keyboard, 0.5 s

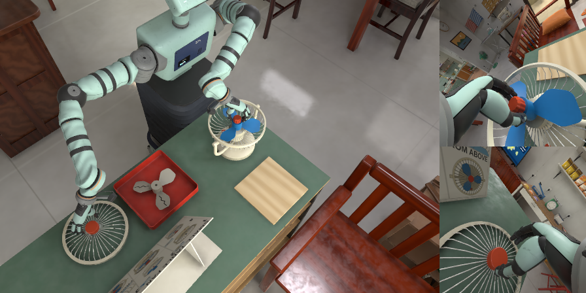R -443 1131 387, 0 100 0, -55 0 -84, 58, tips 12 4 105, 18 74 106, 3 75 106. L 75 1050 779, 0 100 0, -100 0 2, 36, tips 12 -15 104, 18 -63 105, 4 -64 105. Base. Camera 1230, 1 85 53, 100 -1 0

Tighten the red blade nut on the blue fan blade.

L> d1 e1 x15 thumb 0 -7 0 index 0 5 0 middle 0 9 0
